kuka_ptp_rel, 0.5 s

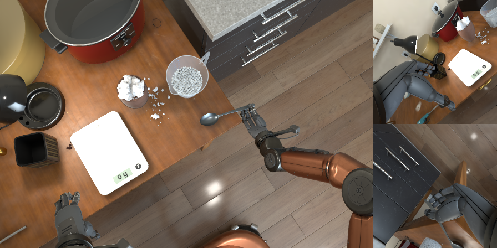R joints 40 67 10 93 -11 -37 150, 590 -383 -7, 99 -16 0, 0 -1 -100, 16, tips 13 25 104, 17 54 105, 3 53 105, -11 55 102. L joints -17 23 -10 104 -46 25 40, 548 146 306, 0 0 -100, -100 0 0, 81, tips 13 10 103, 18 -89 104, 3 -89 105, -11 -90 102. Torso joints 106. Camera 487 -66 1045, 16 -10 -98, -53 -85 1

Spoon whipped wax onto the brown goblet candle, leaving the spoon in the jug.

R: GRIP(1.2)
R: SET_thumb({thumb_x 0.2, thumb_y 5.2, thumb_z 0.1})
R: SET_index({index_x 0.0, index_y -7.1, index_z 0.1})
R: SET_middle({middle_x 0.0, middle_y -7.7, middle_z -0.8})
R: SET_ring({ring_x 0.0, ring_y -7.3, ring_z 0.1})
